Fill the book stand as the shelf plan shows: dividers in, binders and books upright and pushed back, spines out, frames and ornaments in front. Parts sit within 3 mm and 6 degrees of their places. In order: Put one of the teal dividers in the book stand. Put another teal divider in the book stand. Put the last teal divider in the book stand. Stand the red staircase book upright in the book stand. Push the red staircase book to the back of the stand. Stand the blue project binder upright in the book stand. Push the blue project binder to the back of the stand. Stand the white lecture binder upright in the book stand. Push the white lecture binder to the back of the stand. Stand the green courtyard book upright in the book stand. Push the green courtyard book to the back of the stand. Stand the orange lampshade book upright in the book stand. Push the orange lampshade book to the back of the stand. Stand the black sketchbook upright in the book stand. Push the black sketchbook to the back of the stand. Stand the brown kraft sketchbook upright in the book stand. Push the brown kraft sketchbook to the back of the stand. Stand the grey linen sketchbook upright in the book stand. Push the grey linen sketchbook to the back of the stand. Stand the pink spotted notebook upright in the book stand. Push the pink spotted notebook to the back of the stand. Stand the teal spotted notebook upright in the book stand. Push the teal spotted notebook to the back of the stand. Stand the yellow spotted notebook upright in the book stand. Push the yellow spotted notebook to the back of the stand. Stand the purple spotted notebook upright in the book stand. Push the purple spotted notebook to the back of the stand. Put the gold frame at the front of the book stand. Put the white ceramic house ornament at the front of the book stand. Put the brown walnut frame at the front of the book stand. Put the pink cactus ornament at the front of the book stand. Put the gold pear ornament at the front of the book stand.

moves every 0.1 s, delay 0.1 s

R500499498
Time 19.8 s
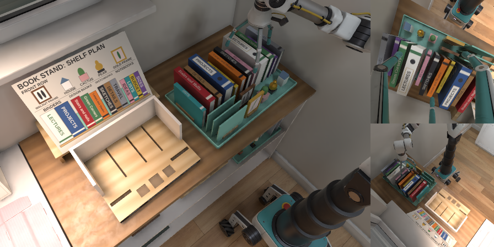C559 R563690449500600500416500445175t500404700i583548700m417548700e646651428

R495499499e498495502
R489499499499500499500e493486505
R476499498498501498500e482475507
R462499497497501498500e469466506
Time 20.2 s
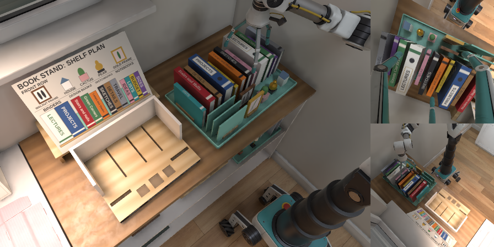C559 R561690449501600499416500445175t500404700i583548700m417548700e645649429

R448500495496501498500e455458502
R439501495495501497500e442452494
R436501496495502497500e433459481
R437501496496502498500e428462471
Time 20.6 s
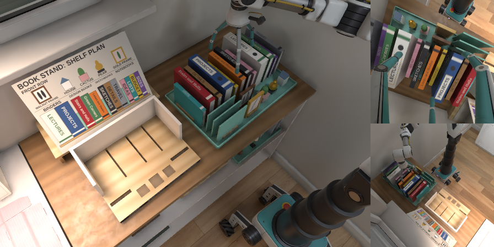C559 R543691448505600493416501446175t500404700i583548700m417548700e630636429

R449500498e441467471
R480496503503500502500e484484493
R512493508507499505500e529501518
R538492510509498506500e559512533
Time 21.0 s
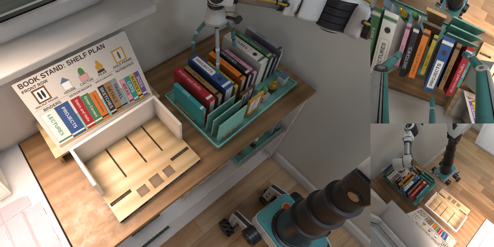C559 R530690448505600493415501447175t500404700i583548700m417548700e614625424

R546492509507498506500
R534493505
R517493502501499501500
hold
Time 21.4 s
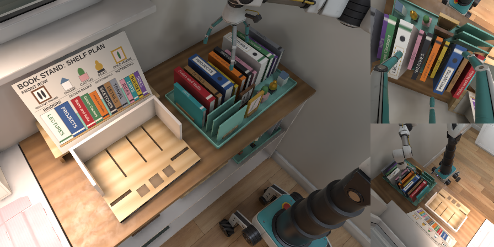C559 R542688452499600500416499445175t500404700i583548700m417548700e630628432

R498497498
hold
hold
hold
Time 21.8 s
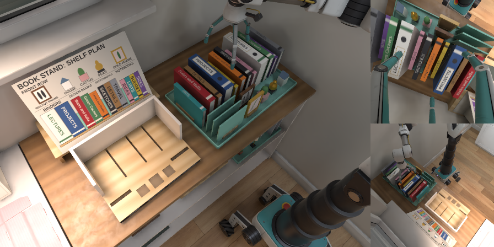C559 R542688452500600500416500445175t500404700i583548700m417548700e631628432

hold
hold
R500498498
R500497497
hold
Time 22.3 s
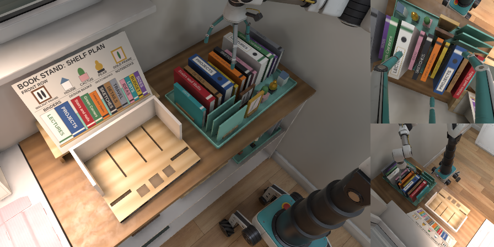C559 R542687452500600499416500445175t500404700i583548700m417548700e631628432

hold
hold
hold
B500503504
B500511512
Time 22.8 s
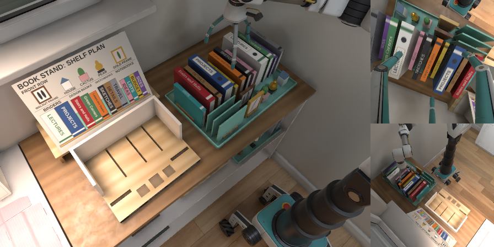C559 R542687452500600499417500445175t500404700i583548700m417548700e630628432

R499499498 B499521522
B498530533
B498539544
B497547553
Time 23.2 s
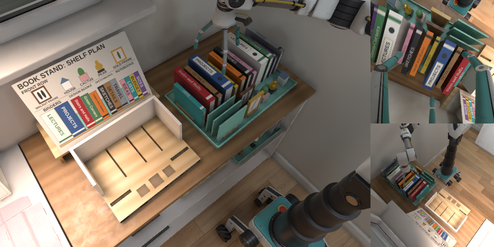C559 R528687442500600499420499440175t500404700i583548700m417548700e616628427

B496553560
B495558566
B494562571
B494565575
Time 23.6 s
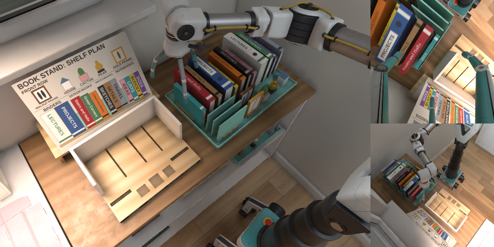C559 R487687406501600500432500426175t500404700i583548700m417548700e577627407

B494567577
B493567578
B493566577
B494564573
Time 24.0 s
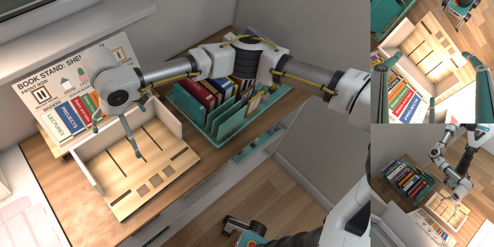C559 R447687351501600500451500413175t500404700i583548700m417548700e535628374

B495560568
B496555563
B496548556
B497541547
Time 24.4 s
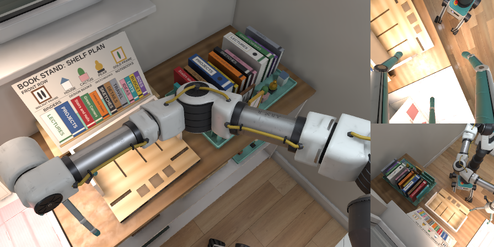C559 R421687288501600500473500404175t500404700i583548700m417548700e500628329

B498533538
B499524528
B499514517
hold
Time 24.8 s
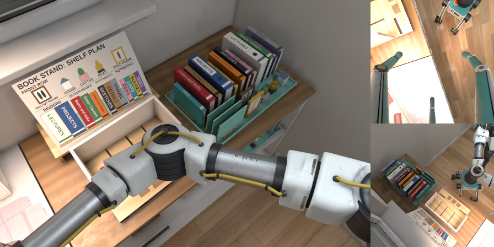C559 R415687259501600501483501402175t500404700i583548700m417548700e491628312

hold
R502499503
hold
hold
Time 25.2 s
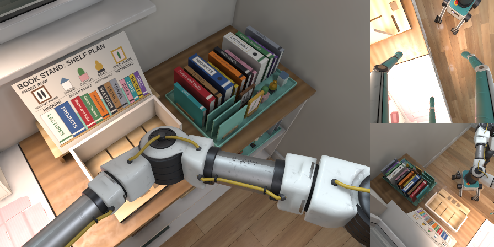C559 R415687259501600500484500401175t500404700i583548700m417548700e490628311

hold
hold
hold
hold
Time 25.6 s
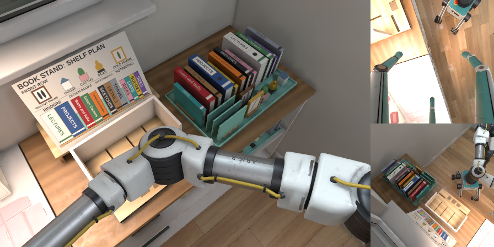C559 R415687258501600500484500401175t500404700i583548700m417548700e490628310

hold
R506498504500502500500t500503500i497499500m503499500
R511498510499505499500t500509500i492496500m508496500
R521499520498510498500t500512500i490494500m510494500
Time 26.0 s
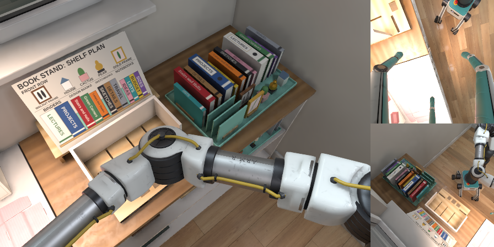C559 R416687259501600500482500402170t500409700i579546700m421546700e491628312

R529501529497514497500t500511500i491494500m509494500
R537503538497518497500t500511500i491494500m509494500e527511547
R541504544497520497500t500511500i491495500m509495500e533502555
R545505547496522496500t500511500i491495500m510495500e539499558
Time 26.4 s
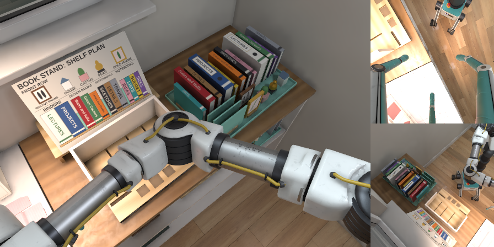C559 R425688269503600496466497406142t500423700i567539700m433539700e496631322

R546505547495522496500t500511500i490495500m510495500e544501556
R546506547495522497500t500511500i490495500m510494500e549505553
R546507547495522497500t500511500i490494500m509494500e553505550
R546506547496522498500t500511500i490494500m510494500
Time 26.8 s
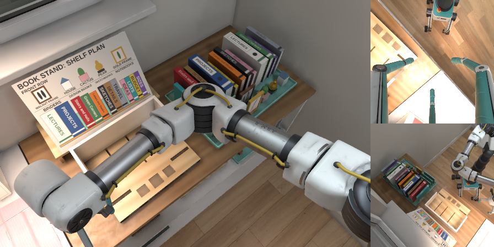C559 R441690286504599490442494419112t500438700i554532700m446531700e511632342

R547506548496523498500t500511500i490494500m510494500
R547506548496523499500t500511500i490494500m510494500
R547506548496522500500t500512500i490494500m510494500
R548506548496522500500t500501500i498499500m502499500
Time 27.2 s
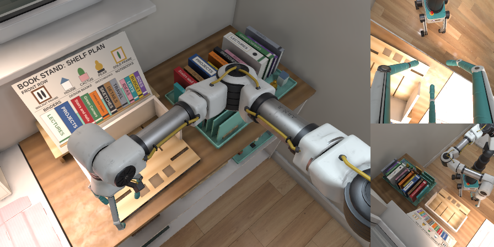C559 R457693303501599484422491438082t500453700i541524700m459524700e531632358

R548506548496522500500t500511498i487492498m514492498
R548506548497523501500t500503500i498499500m502499500
R547506548498523502500t500504500i495497500m505497500
R548506547499523502500t500498501i502501501m498501501
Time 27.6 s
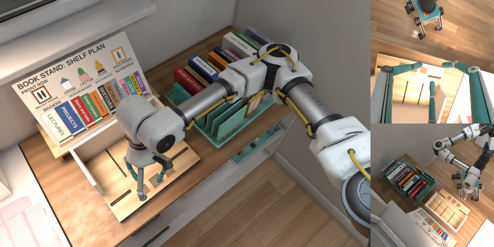C559 R474696322494598480407487465065t500461699i534519699m467519699e563624372

R548505546499522502500
R548505545499522502500m499501500
R547505545500522502500
R547505545501523502500
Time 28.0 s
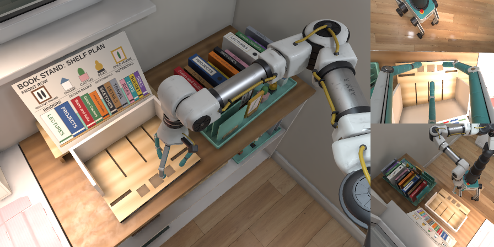C559 R488698336487597481402485488065t500460700i534519700m467519700e582613374

R547504543502523503500
R547504542503523503500
R547504541503522502500
R547504540504522502500
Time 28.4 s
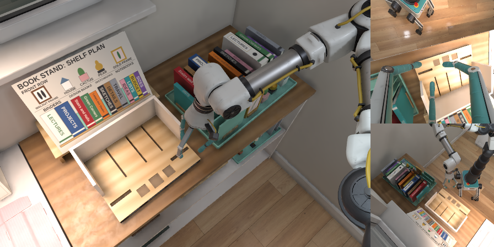C559 R503700352480597488403482515066t500460700i534519700m466520700e601596371

R546504539504522501500
R546504538505523501500e530472481
R546504537505523501500e527478482
R545504536505522500500
